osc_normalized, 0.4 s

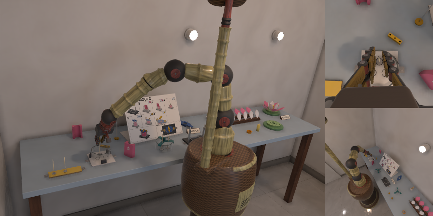R 597 380 107, 56 -15 -82, -25 -97 0, 17. Base. Camera -644 1179 938, 64 -67 -38, -70 -71 7

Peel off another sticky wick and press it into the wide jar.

[-0.041, 0.384, 0.234, 0.006, -0.005, 0.134, 0.74, 0.000, 0.000, 0.000]
